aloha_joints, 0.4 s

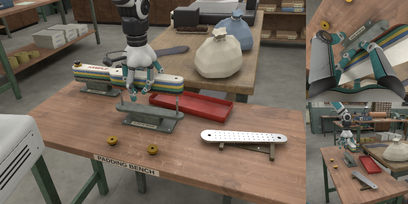R joints 22 35 105 0 40 -6, 548 -199 950, 0 0 -100, 96 -27 0, 104, tips 0 -55 147, 21 -8 151, 36 51 149, -37 51 149, -8 -6 147. Torso joints 753. Base. Camera -136 -369 1333, 83 17 -53, 16 -99 -6
[0.388, 0.614, 1.827, -0.004, 0.701, -0.108, 0.66, 0.000, -0.055, 0.147, 0.021, -0.008, 0.151, 0.036, 0.051, 0.149, -0.037, 0.051, 0.149, -0.008, -0.006, 0.147, 0.753, 0.000, 0.000, 0.000]

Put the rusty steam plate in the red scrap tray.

[0.396, 0.626, 1.802, -0.002, 0.709, -0.118, 0.57, 0.000, -0.055, 0.147, 0.018, -0.001, 0.149, 0.033, 0.041, 0.149, -0.032, 0.042, 0.148, -0.006, 0.000, 0.145, 0.753, 0.000, 0.000, 0.000]
